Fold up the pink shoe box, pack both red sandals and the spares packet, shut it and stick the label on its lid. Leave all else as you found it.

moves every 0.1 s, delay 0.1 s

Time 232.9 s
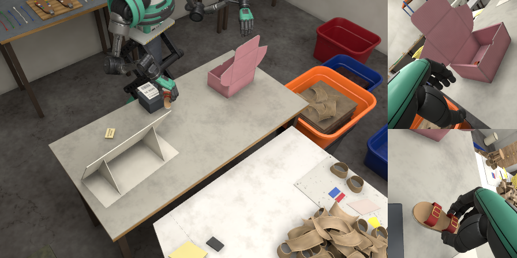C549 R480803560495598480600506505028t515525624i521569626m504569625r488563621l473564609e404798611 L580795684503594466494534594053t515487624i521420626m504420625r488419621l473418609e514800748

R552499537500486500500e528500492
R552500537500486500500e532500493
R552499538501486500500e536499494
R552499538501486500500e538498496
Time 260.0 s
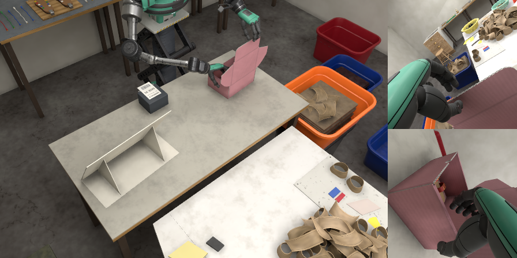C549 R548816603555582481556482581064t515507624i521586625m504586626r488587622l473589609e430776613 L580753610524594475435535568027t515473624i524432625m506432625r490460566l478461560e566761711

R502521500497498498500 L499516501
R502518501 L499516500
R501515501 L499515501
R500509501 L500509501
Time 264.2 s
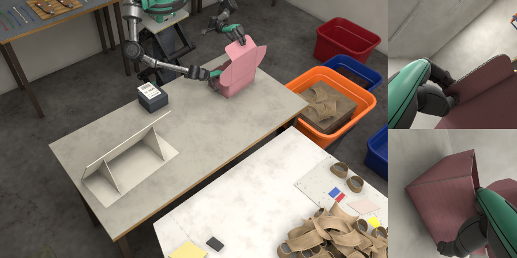C549 R549825603557580480554482582065t515507624i521587626m504586626r488587622l473589609e432780616 L571767620560550438465587536000t515459623i523447625m508447626r490457555l478458551e561785738

Lm496511494
hold
hold
Lm499513493
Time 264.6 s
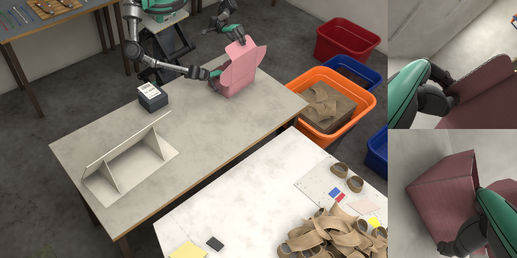C549 R549825603557580480554482582065t515507624i521587626m504586626r488587622l473589609e432780616 L571767620560550437466587536000t514459623i523447625m506447626r490457555l478458551e561785738

Lt502483492i499508496m500511494
Lt501493498i500503499m501504498
Lt500501500i500499500m501500500
Ri502498500 Lt500501500m500499500
Lt500502500i499498500m500498500
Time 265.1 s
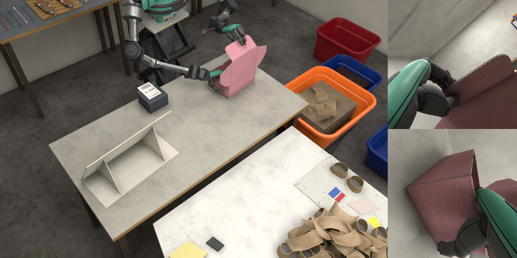C549 R549825603557580480554482582065t515507624i521587626m504586626r488587622l473589609e432780616 L571767620560550438466587536001t514461623i523445625m505445627r490457555l478458551e561785738

Lt500502500i500498500m500498500
Lt500505500i500494500m500494499r500501501l500500501
Ri501498500 Lt500512501i500489500m500488499r500502504l500501504
Lt501513501i501488500m501487499l501503504
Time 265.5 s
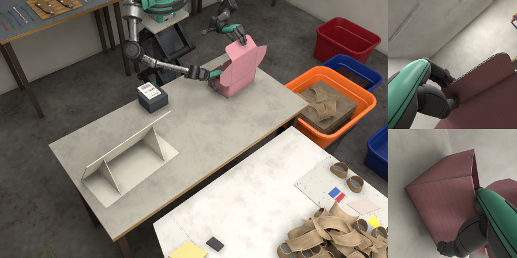C549 R549825603557580480554482582065t515507624i521587625m504586626r488587622l473589609e432780616 L572767620560550438465587536012t514466623i523439625m505439626r490458557l478459552e561785738

Li501491500r500502506l501501504
Lr500500504
Lr500500503l501500502
Lr500500502l500500502
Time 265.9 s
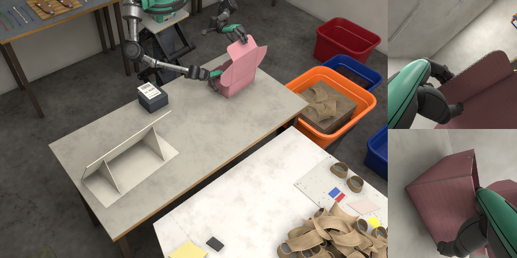C549 R549825603557580480554482582065t515507624i521587625m504586626r488587622l473589609e432780616 L572767620560550438465587536031t515476624i524430625m506430626r490459563l478460557e561785738

Lr500500502
R500503499 L499499500r500500502l500500502
R500495499500500501500 L493492506501500501500r500500502
R500483499501500502500 L486484514503500503500
R502466501505500503500e501484489 L482479518504500504500l501500501
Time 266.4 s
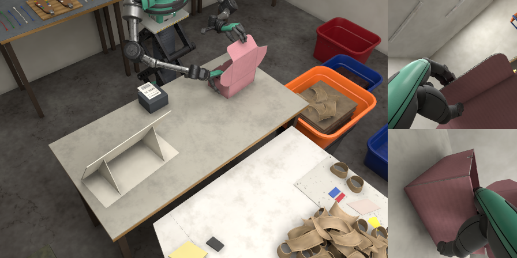C549 R549824603556581481554482582064t515507624i522585625m504586626r488587622l473589609e432779616 L570765621560551438465586537031t515476624i524430625m506430626r490459565l478460558e561785738

R501455503509502505500i499501500 L482478519504500503500
R498455504511505507500 L487485513
R496462505511507508500 L495494505501500501500
R494466505510509508500
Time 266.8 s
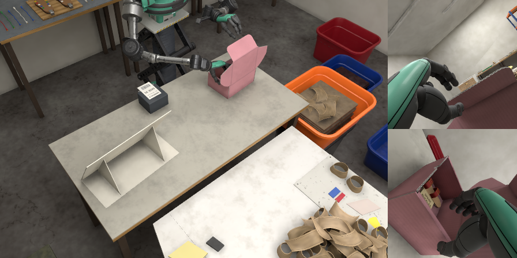C549 R548806605547588490561476576064t515507624i521586625m504586626r488587622l473589609e432771610 L563758628558556440461583540031t515476624i524430625m506430626r490459566l479460559e561785738

R494468505510510507500i500501500
R495478503507507504500 L500500500
R498491501503503502500
hold
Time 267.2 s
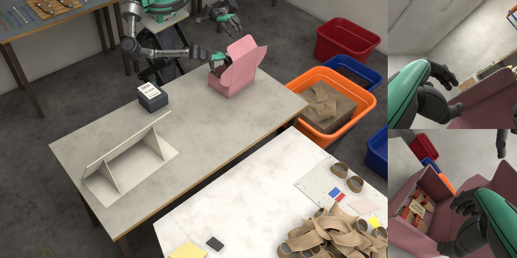C549 R546797606540591494570474567065t515507624i521586625m504586626r488587622l473589609e431768608 L563758627557556440461583541031t515476624i524430625m506430626r490459566l479460559e561785738

R500500500
hold
Re501508504
R500500501e505518510
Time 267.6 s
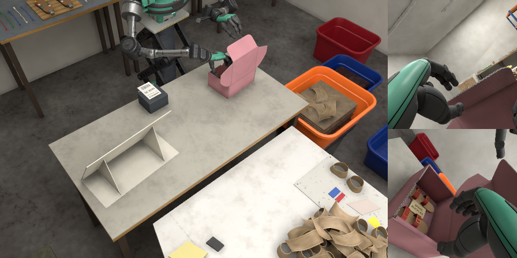C549 R546797606540591494570474567065t515507624i521587625m504586626r488587622l473589609e431768608 L564759627557556440461583541031t515476624i524430625m506430626r490459566l479460559e561785738

Re508524514
Re510525517
R500501500e511525518
Re513524520
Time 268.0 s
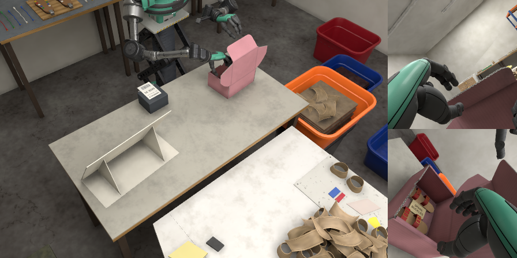C549 R546797607540591494569474567065t515507624i521587625m504586626r488587622l473589609e435779615 L564758627557556440461583541031t515476624i524430625m506430626r490459566l479460559e561785738

R499501500e513520518
Re508511511
hold
hold
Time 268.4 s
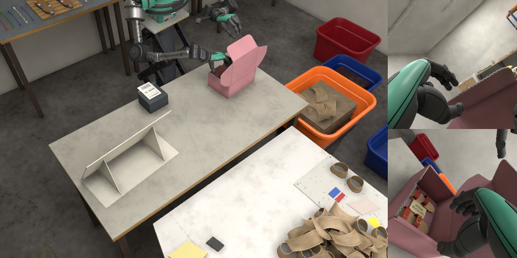C549 R546797606540591494569474567065t515507624i521587625m504586626r488587622l473589609e438784620 L564758627557556440461583541031t515476624i524430625m506430626r490459566l479460559e561785738

hold
Rt500498500i500502500m500501499r500499500
R500500500501500500500t500493501i501508501m501506500r500487497l500497501
Rt500487500i502515500m502513500r501464482l504470498
Rt500485499i502515499m502516500r502455458l506451478
Rt500489498i501508499m502514500r502469451l505456456
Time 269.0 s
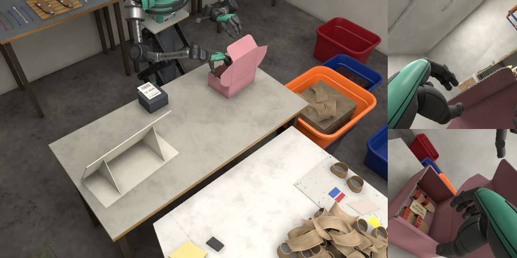C549 R546797606540591495569473567079t515500625i522595626m505592626r488572617l474581611e438784620 L564759627557556440461583541031t515476624i524430625m506430626r490459566l479460559e561785738

Rt500493499i501505499r501488467l502480454
Rl500498472
Rl501501492
R499499500501501500500t500503501i500498500m500498499r500500496l500501497 L502501501499500501500
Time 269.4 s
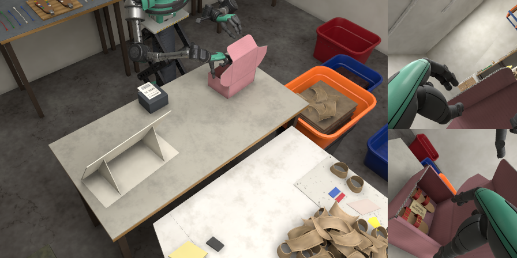C549 R546797606540591495569473567096t515488623i524604625m507606626r490540570l478538562e438784620 L564759627557556440461583541031t515476624i524430625m506430626r490459566l479460559e561785738

R493497499507507500500t500509502i500492501m500492500 L514506505497501509500e505498514
R486496497515514499500t500514501i500489500m500489500 L529512510495503519500
R482496496520517498500t500512500m500488500 L537516514493504524500
R481495496521518498500t500509500m500488500 L538518515492504525500
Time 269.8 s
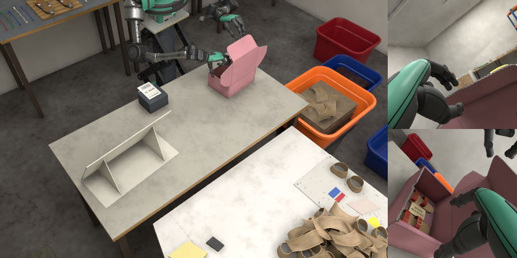C549 R542796606541591502577464553081t515499625i523593627m507597625r490540567l478539560e432787623 L571762630545562436448577538031t515476624i524430625m506430626r490459566l479460559e563784747

R481495497520518498500t500510500i500495499m500488500 L538518514492503526500
R481496496520518498500t500513500i500489500m500488500 L539518514493503526500e506491532
R481496496521518498500i500488500m500488500 L539518514493503525500e507488531
R481496497521518498500t500510500i500488500m500488500 L539518514493504525500
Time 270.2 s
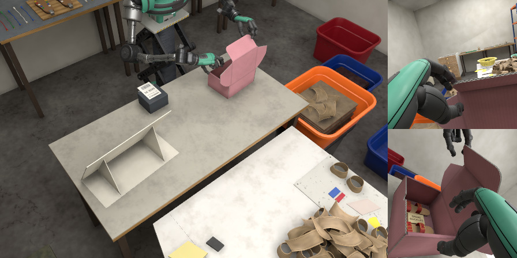C549 R535794605546588516584452524061t515510625i523587625m506584625r490540567l478539560e424790627 L584769635521566428428560534032t515476624i524430625m506430626r490459566l479460559e565783757

R481496497520518498500t500509500i500488500m500489500 L539519514493504525500
R482496496520517498500t500508500i500495500m500495500 L539519514493503525500
R483496495519516498500t500503500i500495500m500497500 L538520514493503526500
R485496495518516499500i500498500m500498500 L537520513493504526500
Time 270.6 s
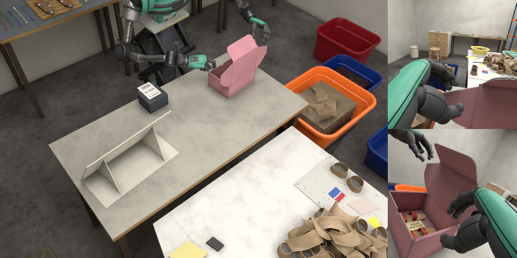C549 R527792604555578529583448482035t515522625i523573625m506571625r490540567l478539560e413794636 L601777641491560420411531533032t515476624i524430625m506430626r490459566l479460559e568775770

R488497495517514499500t501507498i500494499m500495498r500500498l501500498 L535518512493503524500
R491498494515513499500t500502500i500499500m500499500r500500499l501500500 L532517512494503522500
R492498493514512499500m500501500 L525513509495502517500e510480502
R493497492514512499500 L515506505
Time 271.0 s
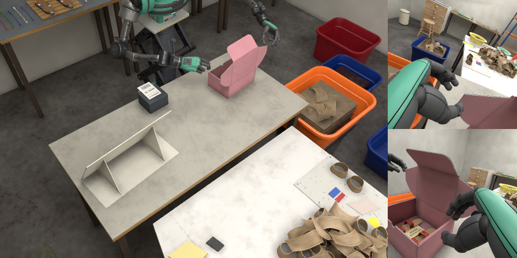C549 R523790602562570535577453457027t515526624i523569625m506568624r490540565l479539559e409795640 L613784645471547417407506536032t515476624i524430625m506430626r490459566l479460559e572769772

R495497487517515498500t500499500 L504502502499500503500
R497496478523521498500t500499500 L499500500
R504495468527524498500
R516495458526523498500
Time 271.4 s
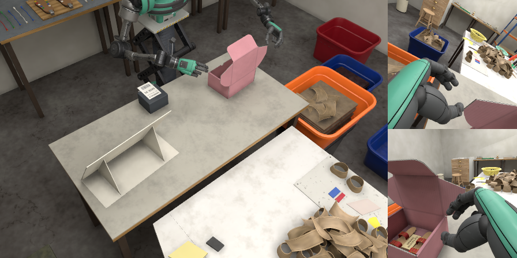C549 R521788594574557536560470426031t515524624i523570625m506570625r490540566l479539560e410798644 L617785646467542415407500536032t515476624i524430625m506430626r490459566l479460559e573766772

R526496451523520498500e545505486
R532496447521518498500
R528497457516515498500
R516497477508508499500
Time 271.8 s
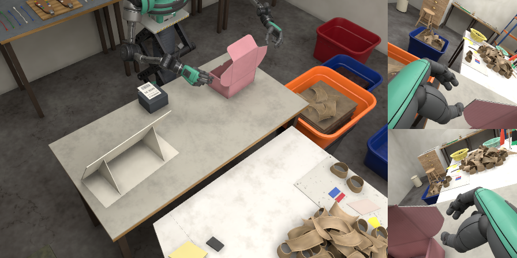C549 R530786577583545532539493408031t515524625i523570625m506570625r490540566l479539560e424799639 L617785646467542415407500536032t515476624i524430625m506430626r490459566l479460559e573766772

R504499494502503500500
hold
hold
hold
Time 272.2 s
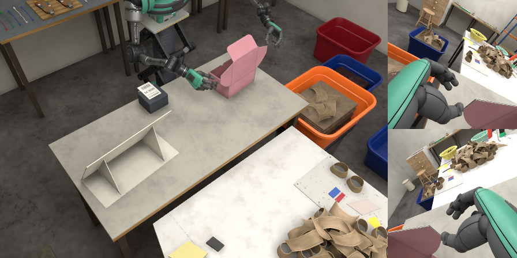C549 R534785571586542529532500405031t515524625i523570625m506570625r490540566l479539560e430798637 L617785646467542415407500536032t515476624i524430625m506430626r490459566l479460559e573766772

hold
R501500500
hold
R500499500
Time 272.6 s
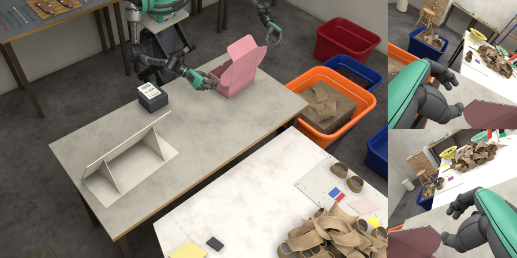C549 R535786571586542529532500405031t515524625i523570625m506570625r490540566l479539560e430798637 L617785646467542415407500536032t515476624i524430625m506430626r490459566l479460559e573766772

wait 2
R509500508t500502500i500498500m500498500 L491500492t500499500i500502500m500502500
R517500516t500505499l500500499 L482499483t500495499m500503499
R522500521t500501500m500499500l500499500 L478499478t500499500m500502500
R521500521500501500500l500499500 L478499478t500494499i500503499m500503499
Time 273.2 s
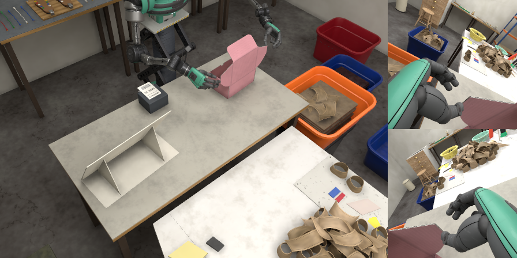C549 R539785575586542529532500405027t515526624i523569625m506568625r490540566l479539559e433799639 L612785642467542415407500536027t515474624i524432625m506432625r490459566l479460559e572770769

R521500521l500500501 L478500478t500501501i500499500m500499500
R520500519l500501500 L479500480i500499500m500499500
R513499512 L487499488t500503501
R505499505 L495499496
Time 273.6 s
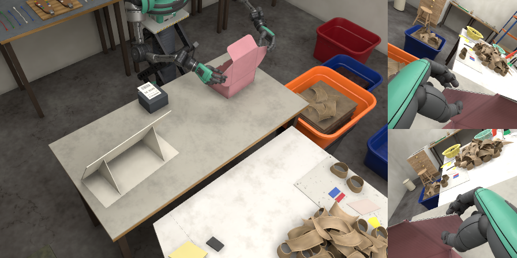C549 R547786582586542528531500405028t515525624i523568625m506569625r490540566l478539560e437800642 L604785634467542416407500536027t515473624i524432625m506432625r490459566l479460559e570775764

Rl501500500
hold
hold
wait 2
R499500500 L499499500
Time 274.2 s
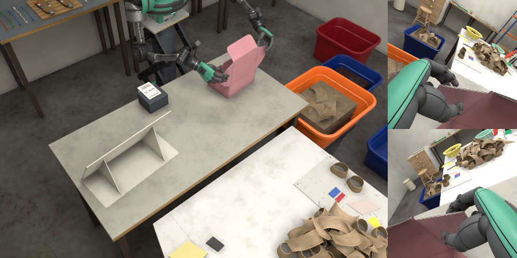C549 R548785583586542528531500405028t515525624i523568625m506569625r490540566l479539560e438800643 L603785633467542416407500536028t515474625i524432625m506432625r490459566l479460559e570775763

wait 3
Rt500505500i500495500m500495500 Lt500494500i500504500m500505500
hold
Rt500505500i500495500m500495500 Lt500494500i500504500
Rt500505500i500495500m500495500 Lt500495500i500504500m500505500
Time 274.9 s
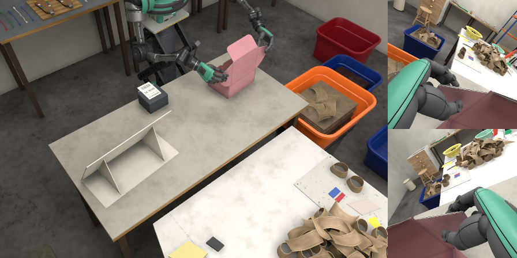C549 R548785583586542528531500405020t515529624i523564625m506564625r490540566l479539560e438800643 L603785633467542416407500536020t515470625i524435625m506436625r490459566l479460559e570776763

Rt500504500i500495500m500495500 Lt500495500i500504500m500505500
Rt500505500i500494500m500495500 Lt500495500i500504500
Rt500505500i500494500m500495500 Lt500495500i500504500m500505500
Rt500505500i500494500m500499500 Lt500495500i500504500m500505500
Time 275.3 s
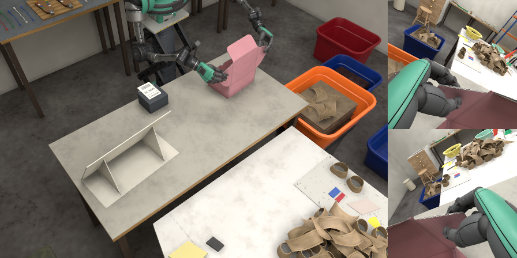C549 R548785583586542528531500405008t515535625i524557626m506559626r490540566l479539560e438800643 L603785633467542416407500536008t515463625i524440625m506441625r490459566l479460559e570776763

Rt500505500i500494500 Lt500495500i500505500m500505500
Rt500505500i500495500 Lt500500499i500505500m501500500
Rt500505500i500498500 Lt500500499i500505500m500500499
Rt500506498i499495498m500497499 L500500500i500505500
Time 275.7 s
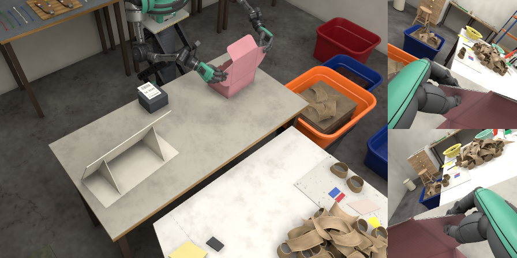C549 R548785583586542528531500405003t515538625i524554627m506559625r490540566l479539560e438800643 L603785633467542416407500536004t515462625i524445625m507443626r490459566l479460559e570776763

R500500500t502516494i498491496m499492497r500501498l500500498 Lt500492498i499501499m500504498
Rt503524489i497487494m499488495r500500497 Lt501483495i498505497m500508497r500500498l500500498
Rt503525488i496487494m499489495l501500497 Lt503474490i498508495m499512495r500500497
Rt503525488i496486494m499489495r500500497 Lt503474489i498511495m499513494l501500497
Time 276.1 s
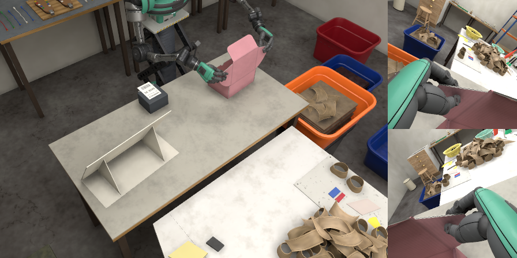C549 R548785583586542528531500405000t515541624i524552626m506556625r490540563l479539557e438800643 L603785633467542416407500536000t515459624i523447625m507444625r490459564l479460558e570776763

Rr500500497l501501498 Lt503476489r500500497
Rl500500498 Lm499513493r500500497l501499498
Ri495486494r500500497l500500498 Ll500500498
Lr500500497l500500498
Rm500490495r500501497l500501498
R497500503500505500500 L495500502500495500500m497513493r500499497l500499498
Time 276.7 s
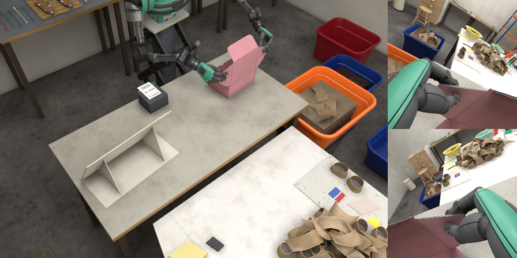C549 R548786583586542528531500405000t515540624i526551626m505555625r490540559l479540554e438800643 L603785633467542416407500536000t515458624i524447625m508444625r490459560l479460554e570776763

R494501510500515500500e497510524 L488500506499485500500e470536497
R491502516500522499500i494486494r500501498l500501498e496513535 L483500510498477500500
R492502521500528498500e502513544 L480500510498470500500r500499498l500499498
R495502523500531498500e511511550 L479499506497467500500
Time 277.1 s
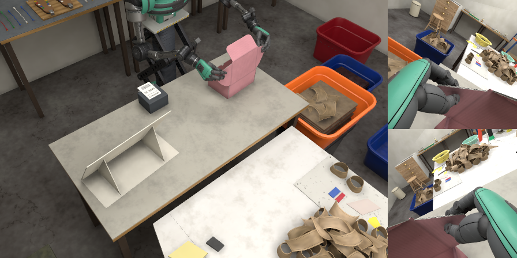C549 R546786586590542513514500401000t515540624i525551625m506556625r490541557l478541552e437803651 L600785635482542411402500520000t514458624i524447625m505443625r490459558l478459553e560787762

R499502525500529498500t505525489r500502499e514506545 L477499502497470500500
R503502525500523497500e512503534 L476499499497476500500t506478490m500516492r500499499
R508501525499517497500e511500523 L475499494497482500500
R512501525499514497500e512499515 L475500489497486500500e477508476
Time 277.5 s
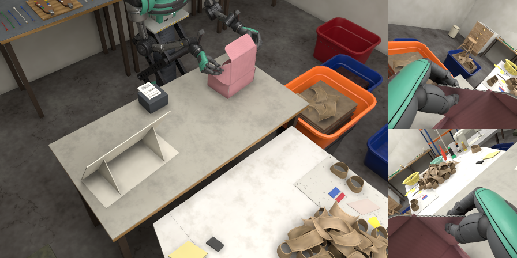C549 R544786593590538477475500403000t515542624i522553626m506555624r490543556l478541551e441806668 L593785637519539410402500479000t514458623i524447625m504443625r490458556l478458551e539802751

R516501524499512498500e515498508 L476500485497488499500m502512494e489502477
R516503522499511498500t503525488i497483492m500494497e513498502 L477501485496489499500e497499480
R504511524499506497500e493501496 L476509497496493499500t503476489m501508496e499500499
R491521528498501496500t501525488i498482492e470504490 L472519510495499499500t501476489i496514494
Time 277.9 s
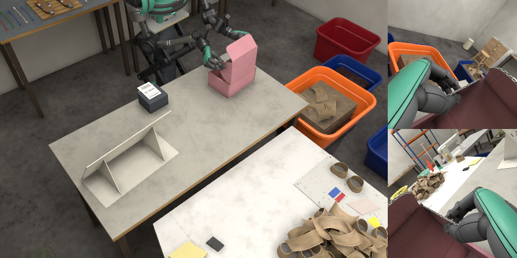C549 R548786601585535459457500410000t517541624i522555627m506553623r490543556l478541551e446806672 L585786634537535414408500460000t517459624i524445625m506446624r490457556l478458551e533803742

R483529526498498496500t500523489e458504483 L473527517495502498500t501477490i496513495m498512495e483507532
R482533520499498496500e459501479 L478530517496503498500
R486530514499499496500t497522490e469498481 L485531513497501499500
R491527509499501497500e481498485 L491528510497499500500t502479491i497518493m500514493
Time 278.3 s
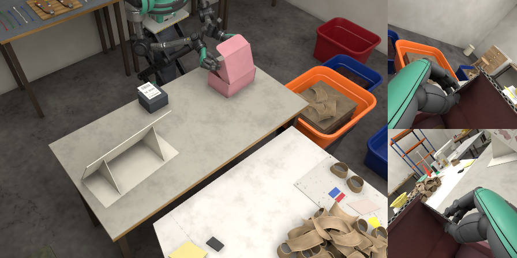C549 R540796610585527455453500411000t519541624i529555627m506554624r490543556l478541551e430807664 L576795641542527413410501457000t516457624i524442626m505444626r490457556l478458551e527805754

R496518505499503498500i490481492e494499494 L495519506498497500500
R498511502500505500500t498525489i490481492m500494497e502501501 L498511502499495501500
hold
Rt499526488i490481491m500496498 Lt501477489i496514494m499511494
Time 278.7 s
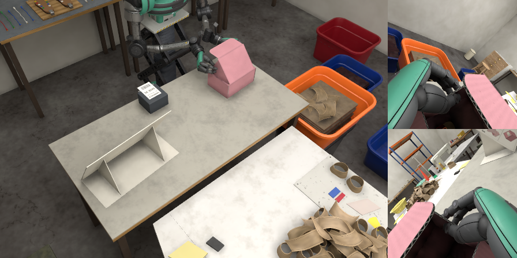C549 R538801612584522450449500414000t517539625i529553626m506552623r490543556l478541551e429807663 L575801644547523415412500452000t516458624i525445625m506446625r490457556l478458551e524806755

hold
hold
Rt500514495i498490496m500498499
Rt501500500i503499500m500499500
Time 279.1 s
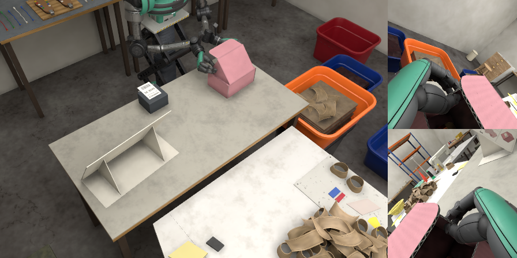C549 R538802612583523449448500415000t516540625i522553626m506552623r490543556l478541551e429807664 L575801644547523415413500451000t516458624i525446625m507446625r490457556l478458551e524806755

Rt501499500i504501500m500501500
Rt500498500i502502500m500502500
Rt499498500i501502500m500502500
Rt499498500i500502500m500503500 L498502498
Rt499493500i500511500m500509501r500499504l500500502
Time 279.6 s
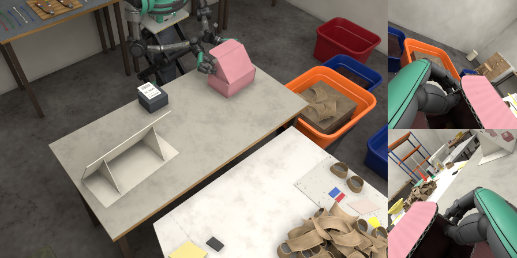C549 R538802611583524450448500414004t517536625i526556626m507555624r490543556l478541551e429807663 L575801644547523415413500451000t516458624i525446625m507446625r490457556l478458551e524806755

Rt499488499i498515498m500515501l500499503
Rt499484499i499519498m500519501r500498507l501497504
Rt499482500i498517499m500519501l501498505
Rt499481500i499516500m500519500r500500504l500500503
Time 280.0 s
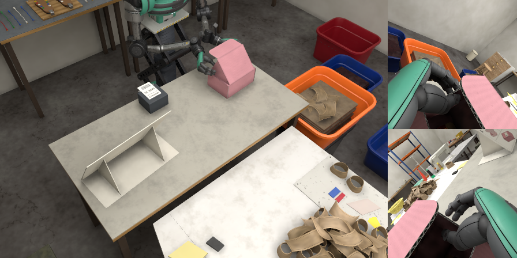C549 R538803612583524450448500414034t515523624i525573625m507572625r490541561l478539555e429807663 L575801644547523415413500451000t516458624i525446625m507446625r490457556l478458551e524806755

Rt500485500i499513501m500515500r500500502l500500503
Rm500508500r500500502
Rl501500502
hold
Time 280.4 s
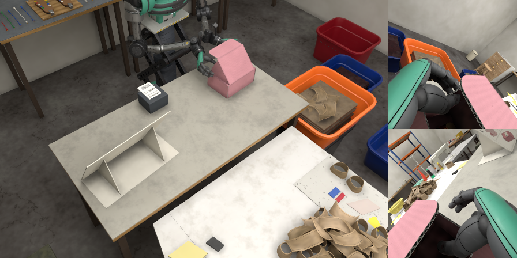C549 R538803612583524450448500414066t515507624i524588626m507588625r490541564l478539558e429807663 L575801644547523415413500451000t516458624i525446625m507446625r490457556l478458551e524806755

Rr500499501
R499500498500496500500l500500501
R499500497500489500500
R492500504500487500500
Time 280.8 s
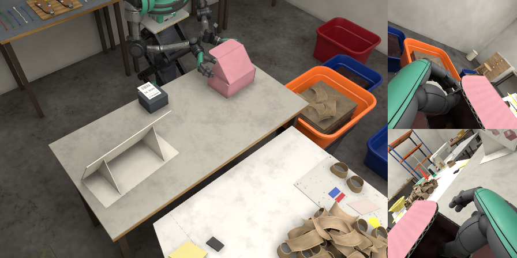C549 R538803611586524456454500411068t515505624i524588626m507589625r490540566l479539560e426806661 L575801644547523415413500451000t516459624i525446625m507446625r490457556l478458551e524806755

R480500519
R470498519500494502500
R465494504501490505500e452484485
R464489485502484510500e445471462
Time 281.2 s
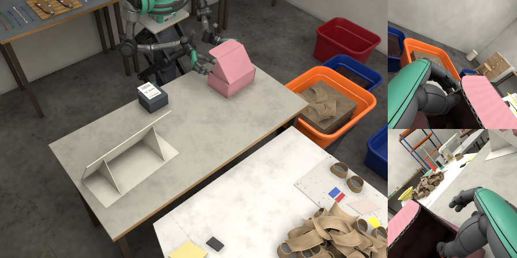C549 R528802617590527467466499406068t515505624i524588626m507589625r490540566l479539560e410803659 L575801644547523415413500451000t516459624i525446625m507446625r490457556l478458551e524806754

R466483474503479514500e444455443
R476478475502477516500e456445435
R488475483501479517500
R499475490500482518500
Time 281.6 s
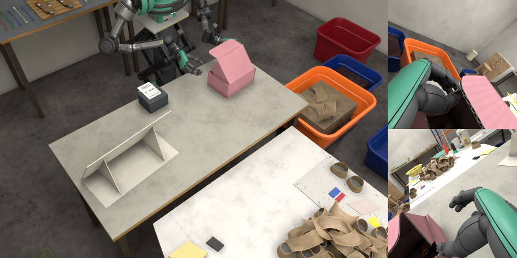C549 R517795609588547496496498400068t515505624i524588626m507589625r490540566l479539560e392783636 L575801644547523415413500451000t516459624i525446625m507446625r490457556l478458551e524806755

R505474494500483519500
R508473497500483520500
R510473499500483521500
R513474501499484521500
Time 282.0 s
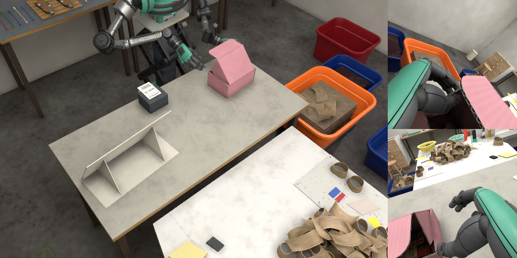C549 R519785608570570514521499402068t515505624i524588626m507589625r490540566l479539560e397769619 L575801644547523415413500451000t516459624i525446625m507446625r490457556l478458551e524806754

R515476503499484519500
R518478506500484518500
R521481508500484518500
R529484513499484518500
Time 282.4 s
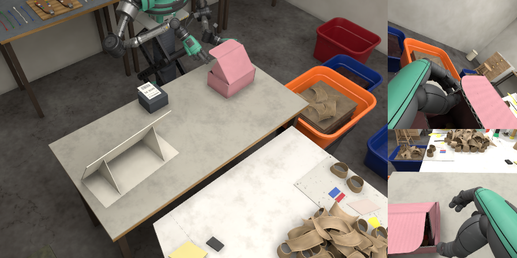C549 R525777611544586526542507409068t515505624i524588626m507589625r490540566l479539560e415768610 L575801644547523415413500451000t516459624i525446625m507446625r490457556l478458551e524806754

R538488520499484519500
R546492528499485518500
R551497532498486517500
R552501533498487515500
